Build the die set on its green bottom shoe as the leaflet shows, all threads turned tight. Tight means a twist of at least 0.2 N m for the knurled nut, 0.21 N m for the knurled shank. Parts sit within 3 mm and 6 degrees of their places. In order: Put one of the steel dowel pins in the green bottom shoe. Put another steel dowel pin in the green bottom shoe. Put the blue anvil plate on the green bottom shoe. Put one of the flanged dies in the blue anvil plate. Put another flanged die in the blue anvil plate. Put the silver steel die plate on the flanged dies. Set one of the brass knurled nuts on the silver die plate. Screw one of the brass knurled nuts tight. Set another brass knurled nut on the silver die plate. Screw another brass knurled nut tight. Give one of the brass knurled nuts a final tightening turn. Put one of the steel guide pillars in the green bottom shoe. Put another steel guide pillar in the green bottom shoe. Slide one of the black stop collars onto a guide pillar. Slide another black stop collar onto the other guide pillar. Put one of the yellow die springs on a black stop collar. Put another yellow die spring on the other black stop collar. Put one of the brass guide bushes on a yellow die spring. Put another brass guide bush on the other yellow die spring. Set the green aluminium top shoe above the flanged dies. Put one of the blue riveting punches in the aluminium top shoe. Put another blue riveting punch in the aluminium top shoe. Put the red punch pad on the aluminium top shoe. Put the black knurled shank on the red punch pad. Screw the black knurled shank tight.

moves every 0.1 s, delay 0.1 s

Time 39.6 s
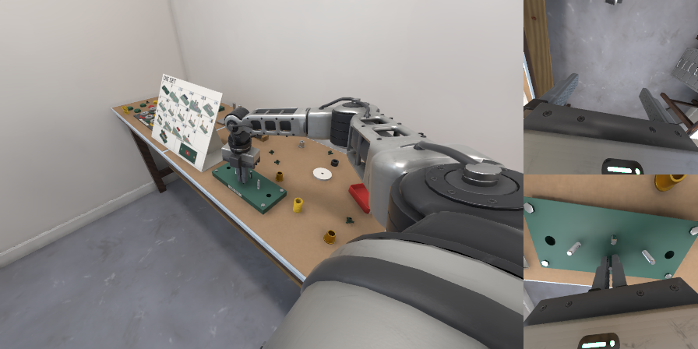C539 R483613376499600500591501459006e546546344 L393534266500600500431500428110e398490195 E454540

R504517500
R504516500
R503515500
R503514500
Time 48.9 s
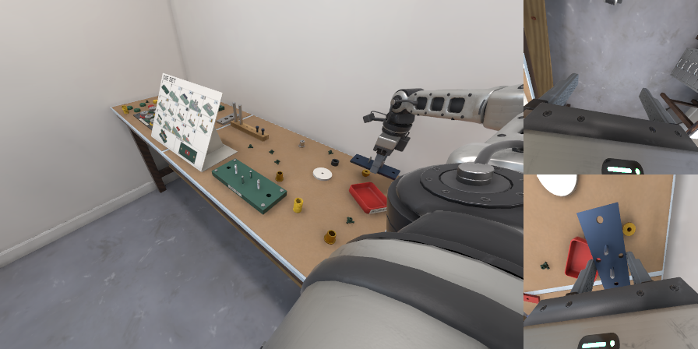C540 R591600379500600500568500573054e599526309 L393534266500600500431500428110e398490195 E454540

R433495500
R433497501
R433499501
R434499500
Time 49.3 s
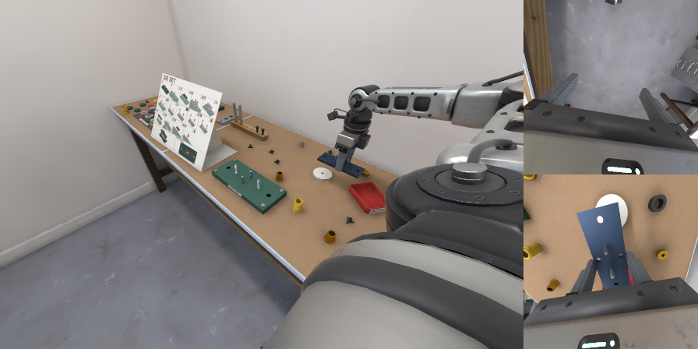C540 R563599379500600500569500572054e595527315 L394534266500600500431500428110e398490195 E454540

R434500500501501500500
R434500501
R433501501
R433501501500500501500
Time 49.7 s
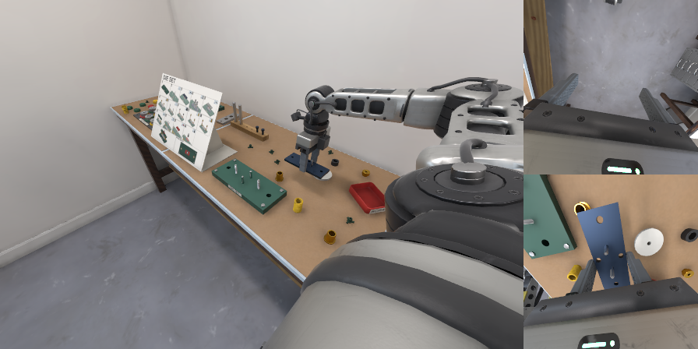C540 R534600379501600500570499572054e585533326 L394534266500600500431500428110e398490195 E454540

R434502500e458513527
R435502500
R436501501
R440502500
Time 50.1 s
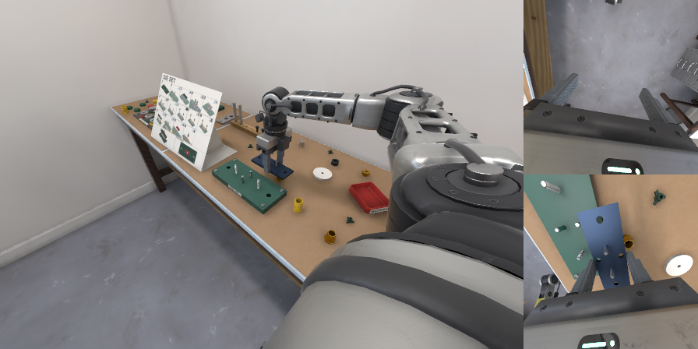C540 R506601379500600500570500572054e567539338 L394534266500600500431500428110e398490195 E454540

R451501500500501501500
R466501500
R482500501
hold
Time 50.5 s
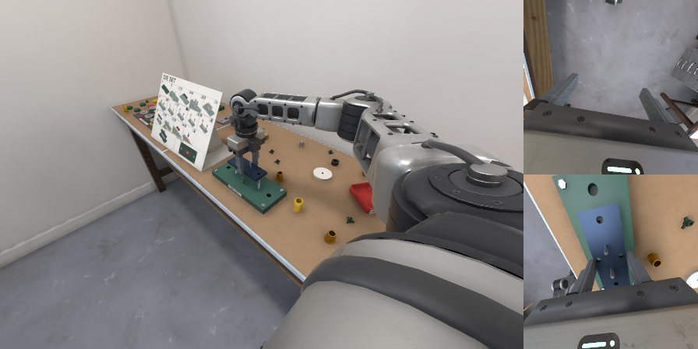C540 R487603379500600500570500571054e550543343 L394534266500600500431500428110e398490195 E454540

R499498500
hold
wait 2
R501498500
hold
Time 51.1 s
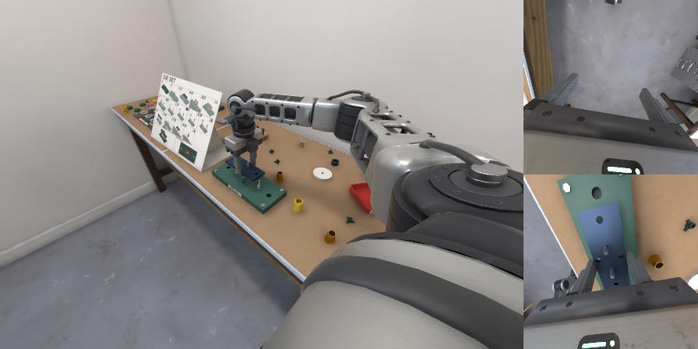C540 R486603379500600500570500571054e548543343 L394534266500600500431500428110e398490195 E454540

hold
R502499497
R505500495
R505502495500499500500
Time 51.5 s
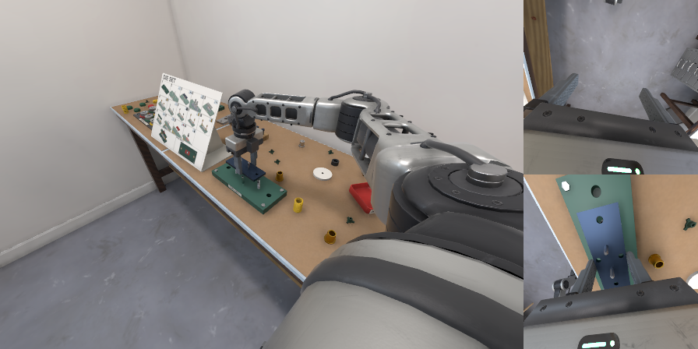C540 R487603379500600500570500571054e549543343 L394534266500600500431500428110e398490195 E454540

R503503497
R501505499
R500506500
R500508500
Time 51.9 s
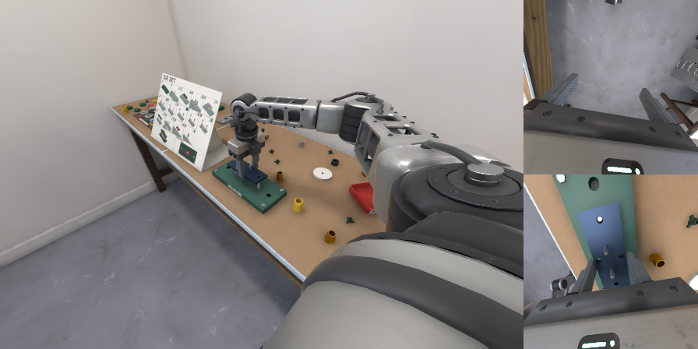C540 R488606378500600500570500572054e551544343 L394534266500600500431500428110e398490195 E454540

R500509500
R500506500
hold
hold
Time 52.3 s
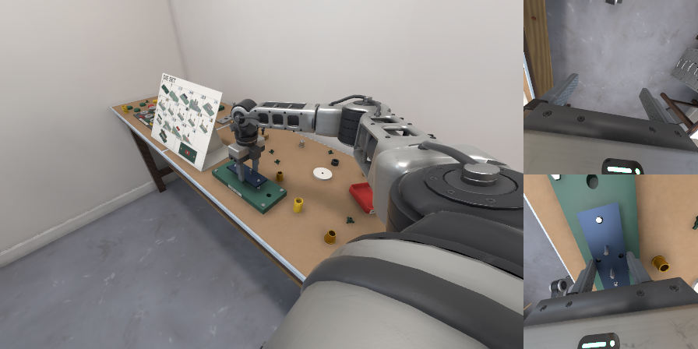C540 R488609378500600500570501572054e550545342 L394534266500600500431500428110e398490195 E454540

hold
R500508500
R500517500
R500516499
R500508500
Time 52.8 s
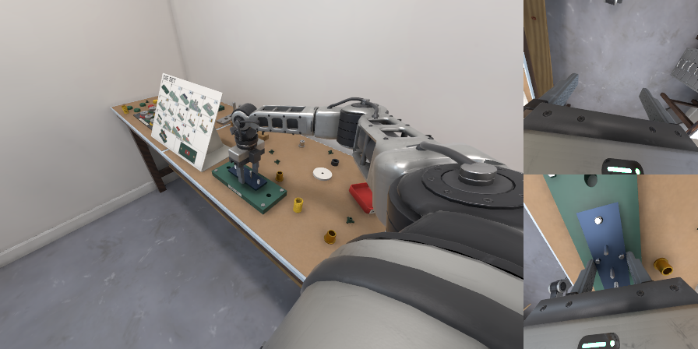C539 R488613378500600500570500572054e550546342 L394534266500600500431500428110e398490195 E454540

R500502500
hold
hold
R500500500500500500510
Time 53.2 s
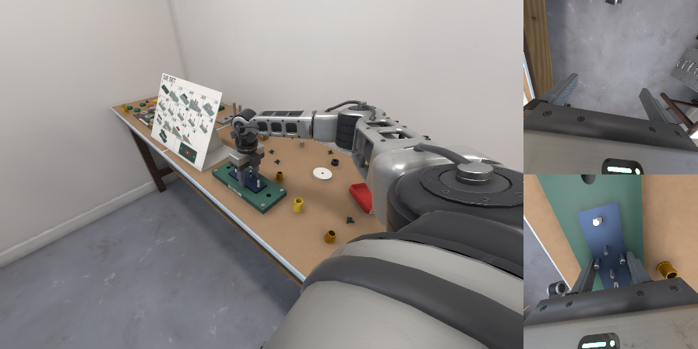C539 R488615378500600500570500572054e549547342 L394534266500600500431500428110e398490195 E454540

R500500500500500500509
hold
hold
R501493499
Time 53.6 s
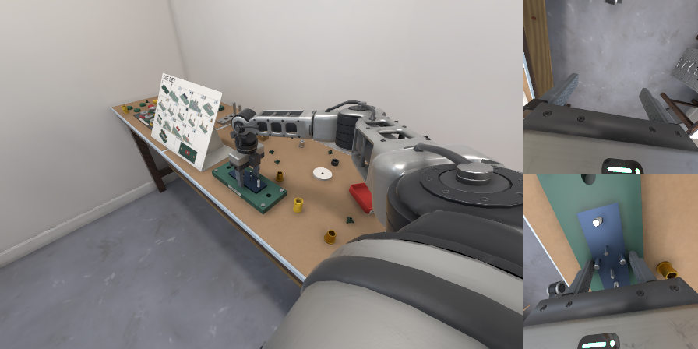C539 R488615378500600500570500572063e549547342 L394534266500600500431500428110e398490195 E454540

R501478499
R500467500
R500466500
R500474500
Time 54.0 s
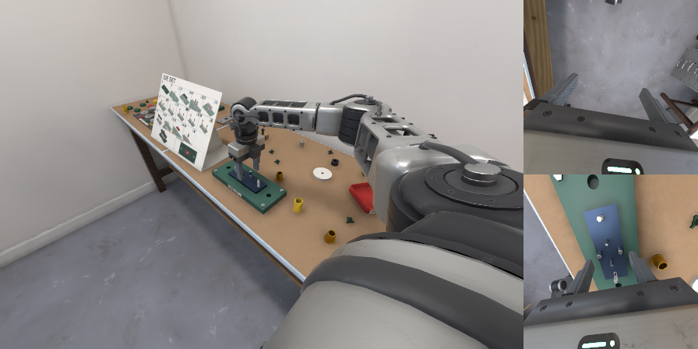C539 R488603378500600500570500572063e551543343 L394534266500600500431500428110e398490195 E454540

R500488500
hold
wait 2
R500500500
B494500500
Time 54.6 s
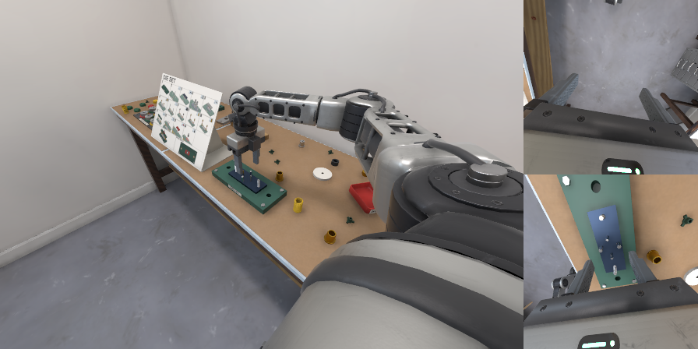C539 R488600378500600500570500572063e551542343 L394534266500600500431500428110e398490195 E454540

B483500500
R501499499501500500500 B470500500
B458500499
B448500499
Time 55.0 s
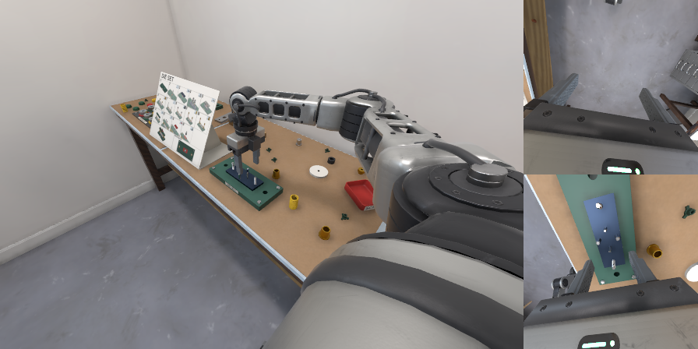C540 R488600378500600500570500572063e551542342 L394534266500600500431500428110e398490195 E454540

B441500499
B437500500
B436500500
B437500499
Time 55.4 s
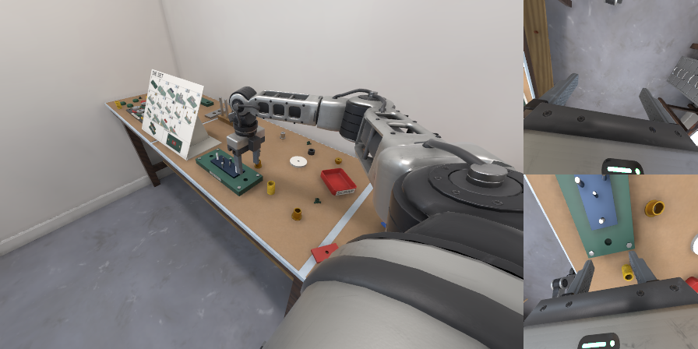C539 R488600378500600501570500572063e553542340 L394534266500600500431500428110e400490192 E454540

B440500499
B446500500
B455500500
B466500499
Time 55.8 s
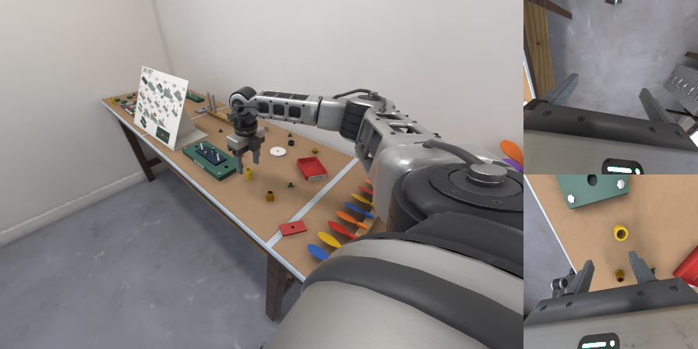C539 R488600378500600501570500572063e552542342 L393534266500600500431500428110e399490194 E454540

B478500499
B490500500
hold
hold
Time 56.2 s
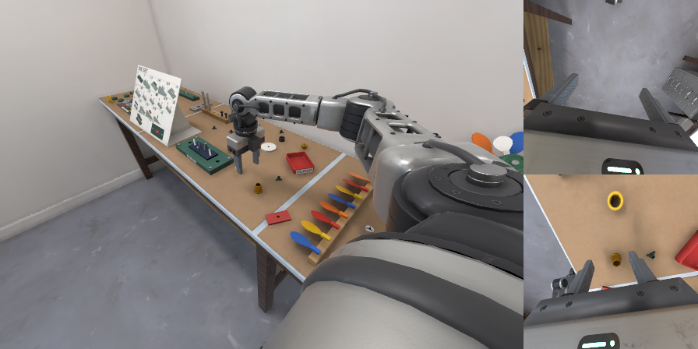C539 R488600378500600501570500572063e551542343 L393534266500600500431500428110e397490195 E454540

hold
hold
hold
hold
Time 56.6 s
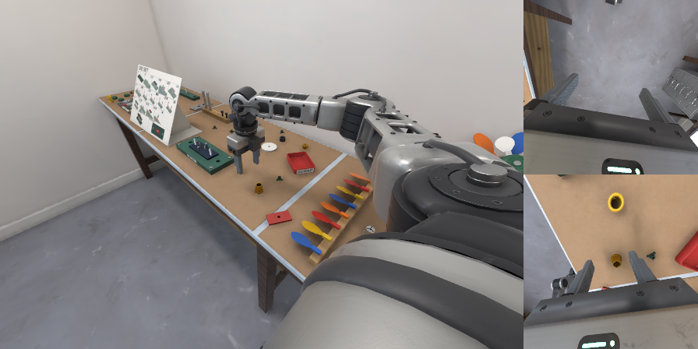C539 R488600378500600501570500572063e551542343 L393534266500600500431500428110e398490195 E454540

R510498494500502500500
R521496488500504500500
R533494481500505500500
R540494476500506500477
